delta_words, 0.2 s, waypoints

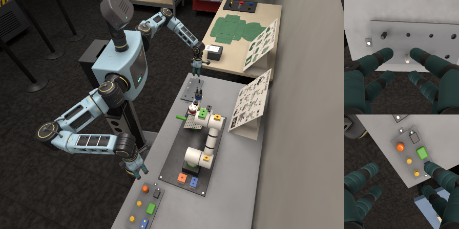R -203 821 326, 0 100 0, 61 0 -79, 58, tips 18 -37 131, 19 37 131, -19 37 131, -19 -37 131. L 133 1010 1153, -1 100 -1, -33 -1 -94, 21, tips 19 18 131, 19 -19 131, -19 -18 131, -19 18 131. Base. Camera 1896, -5 80 60, 100 6 0

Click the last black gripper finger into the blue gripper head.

R right 0 tipaway 0 open 1t500499500i500500500m500501500r500499500 L right 8 down 30 away 40 tipaway 1 cw 1 tipright 1 close 1t500500500i500500500m500500500r500500500
